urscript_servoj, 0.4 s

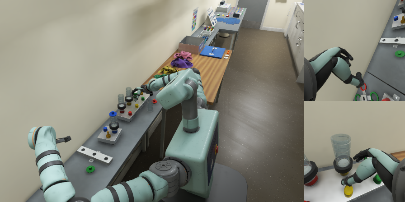R joints 77 95 -93 89 79 -12 89, 597 -481 902, 41 50 -77, 77 -64 0, 69, tips 13 -2 104, 18 79 105, 4 80 105. L joints 90 84 -59 95 119 -78 32, 574 295 1077, 0 0 -100, -90 44 0, 29, tips 13 -11 91, 13 -68 92, 5 -36 62. Torso joints 194. Base. Camera -52 687 1764, 33 -76 -56, -91 -40 2
servoj([1.3490, 1.6607, -1.6155, 1.5578, 1.3802, -0.2175, 1.5482]) # right
rq_move(38) # right
set_thumb([0.013, -0.002, 0.104]) # right
set_index([0.018, 0.079, 0.105]) # right
set_middle([0.004, 0.080, 0.105]) # right
servoj([1.5775, 1.4609, -1.0288, 1.6625, 2.0766, -1.3693, 0.5530]) # left
rq_move(164) # left
set_thumb([0.013, -0.011, 0.091]) # left
set_index([0.013, -0.068, 0.092]) # left
set_middle([0.005, -0.036, 0.062]) # left
set_torso([0.194])
set_base([0.000, 0.000, 0.0000])

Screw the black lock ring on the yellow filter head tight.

servoj([1.3723, 1.6466, -1.6401, 1.5209, 1.4962, -0.2100, 1.4303]) # right
set_thumb([0.013, -0.001, 0.104]) # right
set_index([0.018, 0.080, 0.105]) # right
servoj([1.5773, 1.4624, -1.0286, 1.6641, 2.0771, -1.3690, 0.5532]) # left
rq_move(165) # left
set_thumb([0.013, -0.010, 0.091]) # left
